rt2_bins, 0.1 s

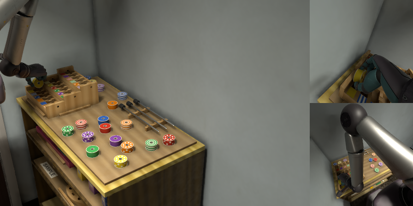R 387 328 98, 20 43 -88, 93 19 30, 27, tips 15 16 124, 15 73 126, 6 44 66, -10 42 59, -22 41 53. Base. Camera -114 -1224 784, 54 70 -46, 79 -61 0

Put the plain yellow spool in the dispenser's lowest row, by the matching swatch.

0 128 128 128 128 128 128 222 128 128 128 128 128 128 128 128 128 128 128 128 128 128 128 128 128 128
